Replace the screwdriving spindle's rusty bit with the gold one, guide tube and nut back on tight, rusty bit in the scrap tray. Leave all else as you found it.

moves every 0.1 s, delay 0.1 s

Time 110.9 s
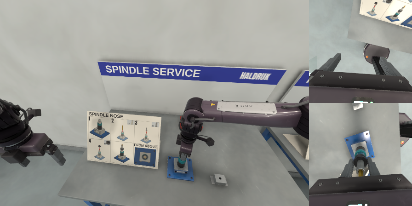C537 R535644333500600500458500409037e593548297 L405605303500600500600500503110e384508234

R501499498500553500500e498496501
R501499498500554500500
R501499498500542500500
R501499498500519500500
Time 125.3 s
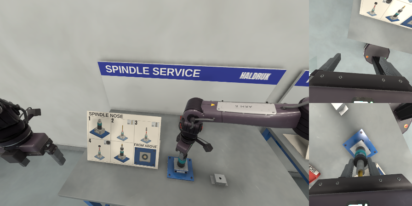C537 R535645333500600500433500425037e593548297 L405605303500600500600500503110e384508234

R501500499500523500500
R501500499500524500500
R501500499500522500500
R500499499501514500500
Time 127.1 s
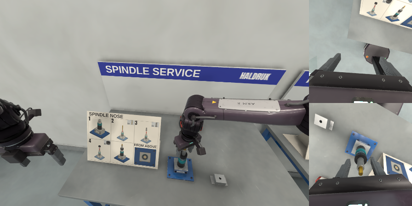C537 R535640333500600500407500464056e593546297 L405605303500600500600500503110e384508234

R502453496e500466490
R504452493e500461485
R511457483e507465478
R517463472e516472472
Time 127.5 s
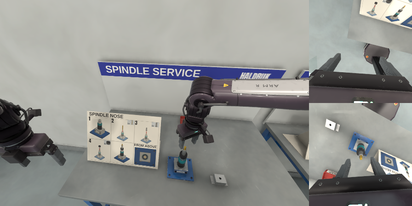C537 R536619331500600501407500464056e594530291 L405605303500600500600500503110e384508234

R519469468e519478470
R518473469e518487473
R513481476e513491479
R508489486e505490486
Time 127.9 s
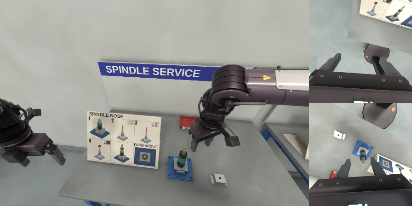C537 R543606318500600501407500464056e602520278 L405605303500600500600500503110e384508235

R504495494e501493493
hold
hold
R501500498
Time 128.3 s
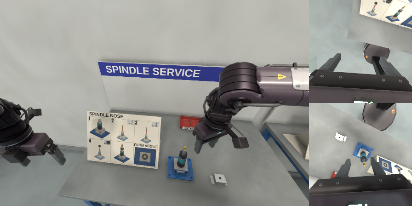C537 R544604316500600500407500464056e604517274 L405605303500600500600500503110e385508235

hold
hold
hold
hold
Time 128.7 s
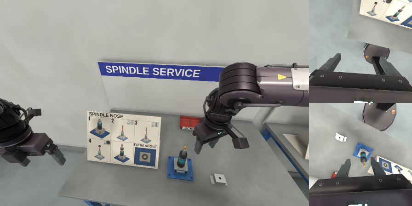C537 R544604315500600500407500464056e604518274 L405605303500600500600500503110e384508235

hold
hold
hold
hold
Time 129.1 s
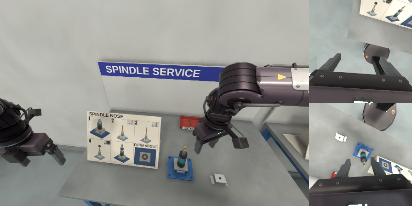C537 R544604315500600500407500464056e604518274 L405605303500600500600500503110e384508235

hold
hold
hold
hold
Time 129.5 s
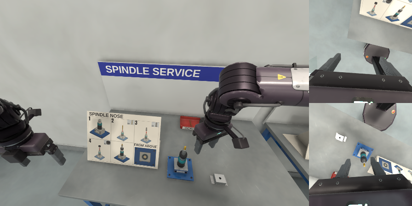C537 R544604315500600500407500464056e604518274 L405605303500600500600500503110e384508235

done
